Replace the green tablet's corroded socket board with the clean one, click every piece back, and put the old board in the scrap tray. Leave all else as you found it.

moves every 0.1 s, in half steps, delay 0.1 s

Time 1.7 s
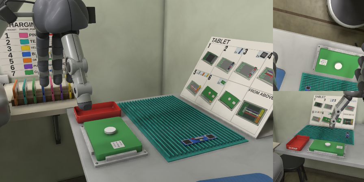C519 R461534365500600500447500585152t500408676i530590678m500590678r470590678e418457454

hold
Ri500503499r500503499
Ri500513494r500513494
Ri500520490r500520490
Ri500528482r500528482
Ri500522485r500522485
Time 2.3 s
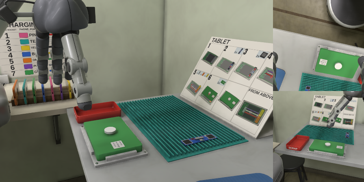C519 R461534365500600500447500585152t500408676i530605672m500590678r470605672e418457454

Ri500515489r500515489
Ri500508494r500508494
hold
Rt500501500m500499500
R500500500500496500500t500509500m500491500
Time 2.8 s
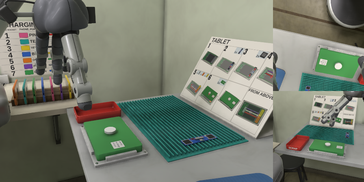C519 R461534365500600500447500585152t500407676i530624657m500590678r470624657e418457454

R502500502500492500500t500512500m500488500
R504500506500484500500t500511500m500489500
R504500508500474500500t500509499m500490499
R504500510500466500500t500508499m500489499
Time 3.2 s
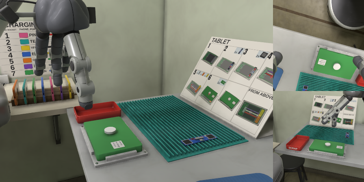C519 R462534366500600500441500581137t500418676i530623658m500578679r470623658e416456453

R508500512500458500500t500507500m500489500
R510502514500448500500t500507500m500488500
R510502516500438500500t500507500m500488500e456466476
R510504520500432500500t500507500m500488500e450464467
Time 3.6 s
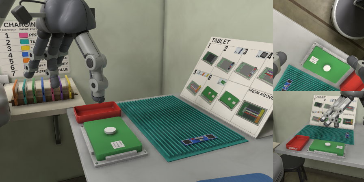C519 R463534368500600500418500558116t500426676i530623658m500566678r470623658e410452451

R512506522500426500500t500508500m500488500
R514506522500424500500t500508499m500488499
R512508522500424500500t500509500m500488495
R510510522500424500500t500510500m500488489
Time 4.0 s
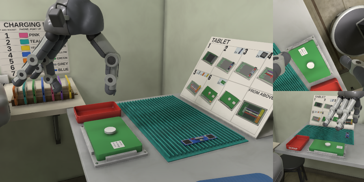C519 R466535373499600500400500505093t500434676i530623658m500551678r470623658e400444443

R512510522500424500500t500510500m500487483
R512512522500424500500t500510500m500489487
R512514522500422500500t500509500m500496493
R510514524502422500500t500511493m500497498
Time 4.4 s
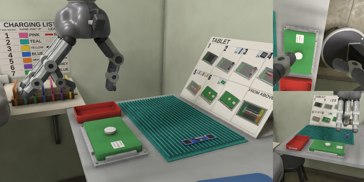C519 R469538378499600499415499448066t500445676i530623658m500534662r470623658e393440434

R510516524502424500500t500512488
R510518522500424498500t500512485
R510518524500424498500t500511488
R510518524500424500500t500503499i500499500m500498499r500499500
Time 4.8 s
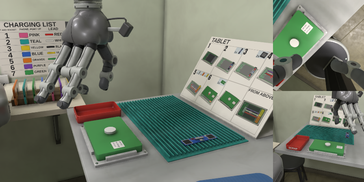C519 R471541383500600500459500409049t500459666i530623658m500532660r470623658e389438428

R510520524500424500500t500497503i500501499m500500499r500501499
R508524524500422500500t500499499i500502498m500501500r500502498
R506524522502422500500t500502495m500501500
R508524522502424500500t500504495
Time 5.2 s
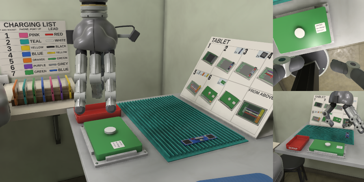C519 R473546389500600499518499402046t500462663i530621660m500531660r470621660e390438426

R510526524500424500500t500500499i500502498m500498500r500502498
R508528526500422498500t500499501i500500499r500500499
R506530524500422500500t500499500i500503497m500499500r500503497
R506530524500424500500t500501499i500502498m500499500r500502498
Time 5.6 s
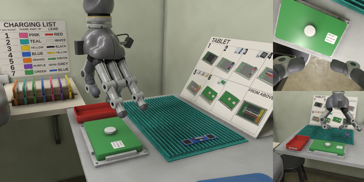C519 R475552394500600500570500429043t500464659i530620661m500530660r470620661e392439426

R508530526500424500500t500503499i500506495m500501501r500506495
R506530524500426500500t500501500i500504496m500499500r500504496
R506530522500430500500i500503498r500502498
R504528520502438500500t500501499i500499501r500499501
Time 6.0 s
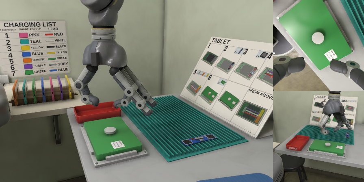C519 R476559399500600499598500480042t500465658i530622660m500530660r470622660e396440427

R504526516502446500500i500503498m500502500r500503498
R504520512500456498500
R502516512500464498500t500501500
R500512510500474500500i500502498r500502498
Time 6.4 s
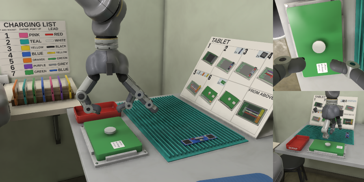C519 R477565403500600500597500522042t500466658i530623659m500531660r470623659e398441427

R500510506500484500500
R502506504500490500500
Rr500503497
Ri500503497
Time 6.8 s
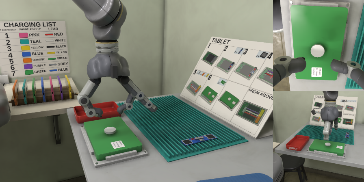C519 R477567405500600500593500537042t500466658i530623659m500532660r470623659e399441427

hold
hold
R500510500
R500526498
R498540498
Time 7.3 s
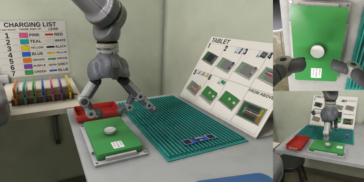C519 R477568405500600500593500537042t500466658i530622659m500532660r470623659e400441427

R500546500
R500544500e528514514
R500536500500498498500e522512512
R498526500
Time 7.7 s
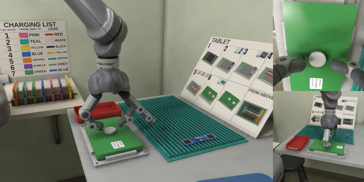C519 R477578404500600500593501537042t500466658i530622659m500532660r470622659e406444430

R498518500
R500510500
R500506500
hold
Rm500500501
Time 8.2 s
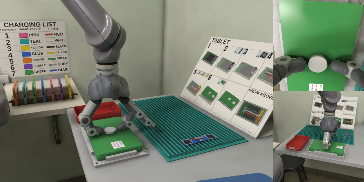C519 R477581404500600500593500538042t500466657i530622659m500532659r470622659e409445431

Rt500501501i500502498r500502498
R500504500504500494500t500505501m500496501
R500502500508500484500
R502502500508500482500m500495500
Rt500504501m500495500
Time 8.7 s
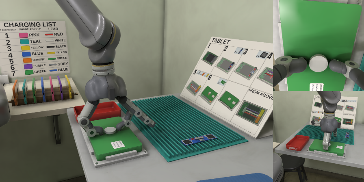C519 R477580404507600503592492537036t500469657i530621660m500528660r470621660e406444428

Rt500503501m500495500
Rm500495500
Rt500503501m500500501
Rt500503501m500501500
Rt500504501
Rt500504499m500490496r500502498
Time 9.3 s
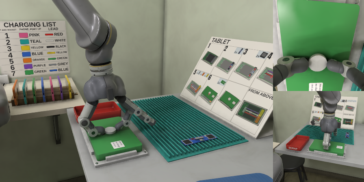C519 R477580404509600504592490537030t500471657i530621660m500525660r470621660e405443427

R502504502t500513494i500499500m500474486r500499501
R502500502t500521489i500496503m500463476r500496503
R500496502t500523488i500493506m500464475r500493506
R500494502t500524487i500494504m500463474r500492506
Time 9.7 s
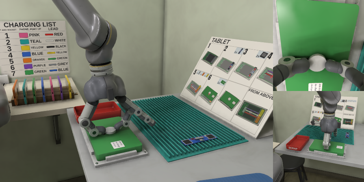C519 R477580404509599504592490537025t500473656i530615665m500521659r470618663e404443427

R500492502t500525487i500496503r500492506
R500488502i500496502m500462473r500492505
R500486502i500494504m500462471r500493504
R500482502
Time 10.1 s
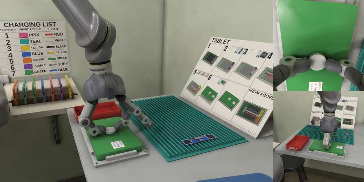C519 R477580404510599504592489537024t500474658i530609669m500521661r470609670e403443427

R500480500t500524485i500494504r500494504
R502486500i500496502r500493504
R502486500
R500486500t500523487m500461468r500498501
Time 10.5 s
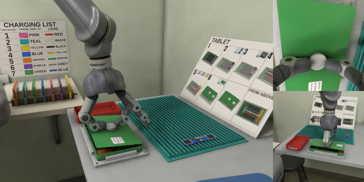C519 R478576405510599504592489538023t500475657i530603673m500522662r470601674e401442426

R500486500i500497501r500498501
R500486500
R500488500i500496502
Ri500496502
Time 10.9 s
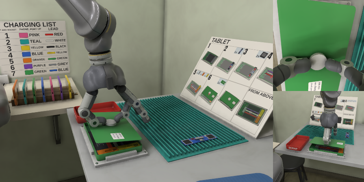C519 R477573405510599504592489537023t500475657i530600674m500522662r470599675e399441425

hold
hold
R500498502
R504496510t500520489i500497501m500464472r500498501
R512492522t500517491i500496502m500469477r500497501
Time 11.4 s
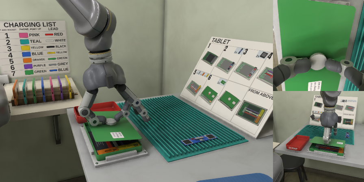C519 R478572405510599504592489537023t500475657i530597676m500522662r470599675e398441425

R522492540500500498500t500513493i500494502m500473481r500495502
R529496556t500510495i500493503m500478485r500494502
R537498570500500498500t500507497i500494502m500483489r500494503
R543500580t500503498m500489492r500495502
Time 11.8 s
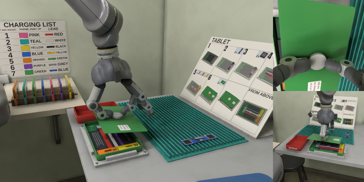C519 R483571415511599504592489537023t500475657i530590678m500521662r470593677e399441428

R545502587502500498500t500503499i500501499m500490493r500498500
R545504587502500496500t500502499i500504498m500492494r500501499
R545508585i500505498m500493495r500504498
R543510582502500496500t500502500i500505498m500493496r500504498
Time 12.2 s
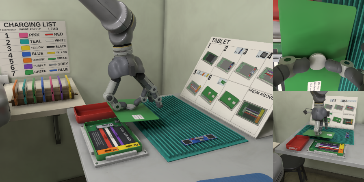C519 R493572434512599505592487537025t500473658i530590678m500521661r470590678e404444435

R539514574i500505498m500494497r500505498e526524542
R535518566i500506498r500505498
R529522556t500502499i500506497m500495497r500506497
R524526544502500496500i500505497r500505497
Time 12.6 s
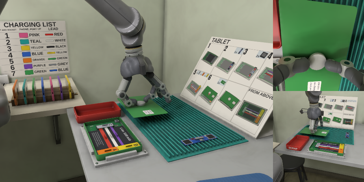C519 R502575450513599505592486537025t500473658i530597676m500521660r470596676e411450445

R516528528i500504498r500505497
R508528516i500504498r500504498
R504524506
R502516502i500503499r500503499
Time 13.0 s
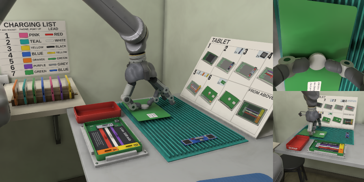C519 R505582456514599506592485537025t500472658i530601673m500521660r470601673e415454449

R500508498
Ri500502499m500496498r500502499
hold
hold
Rt500501500m500498499
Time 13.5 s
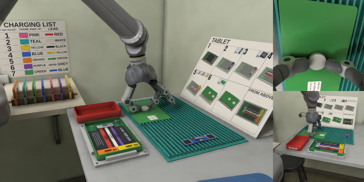C519 R505583456515599506592484537025t500472658i530604672m500521660r470604671e416455449

R498496500t500499500m500499500
R498486500t500498500m500502500r500499500
R498474496t500497500m500503500
R486464484498500504500t500496500i500505497m500507500r500505498
R472462470498500506500t500498500i500512492r500513492
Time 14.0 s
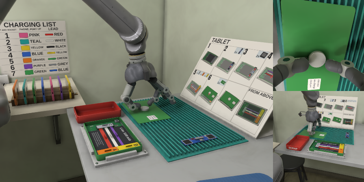C519 R504580455515599506592484537028t500471658i530604672m500523660r470603672e415453449

R457468454498500506500i500515490r500516490
R447476439498500506500i500514490r500513490
R441484433496500508500i500509493r500509492
R439490431496500510500i500505496r500505495
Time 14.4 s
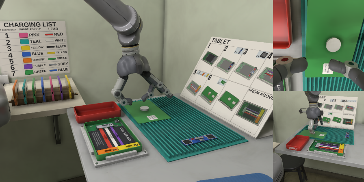C519 R496573445511599505592488537036t500469658i530619662m500528660r470619662e407447442

R437494429496500510500r500504497
R439498429496500508500i500502498
R441500433496500508500
R443500437496500508500
